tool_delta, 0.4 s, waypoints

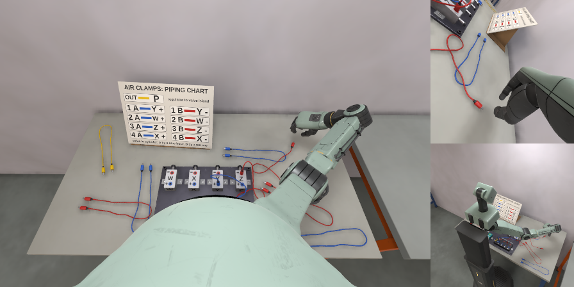R 392 717 546, 11 95 29, -90 -3 44, 9, tips 20 36 148, 21 77 150, 8 52 89, -13 48 80. Base. Head 0 56. Camera 810, 0 83 56, 100 0 0

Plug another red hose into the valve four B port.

R531498537500445501499t500500500i500500499m500500500r500500500 B500500500
